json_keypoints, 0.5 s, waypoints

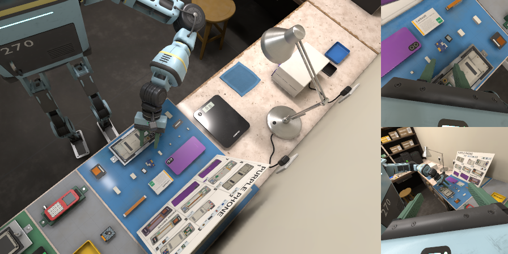R 376 -241 396, 29 92 -27, 95 -31 -2, 110. L 497 194 48, 47 -34 -82, -62 -79 -2, 43. Base. Camera 810 57 1027, -28 29 -91, 50 86 12
{"right": {"points": [340.7, -351.1, 428.3, 314.2, -221.0, 397.0, 437.7, -261.4, 394.4]}, "left": {"points": [441.3, 235.1, 145.8, 477.9, 169.4, 47.1, 516.6, 218.7, 48.6]}, "base": [0.0, 0.0, 0.000]}

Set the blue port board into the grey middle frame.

{"right": {"points": [340.7, -351.2, 428.7, 314.3, -221.1, 397.4, 437.8, -261.5, 394.8]}, "left": {"points": [506.8, 273.9, 131.6, 511.2, 182.6, 47.8, 569.9, 204.7, 50.4]}, "base": [0.1, 0.1, 0.000]}
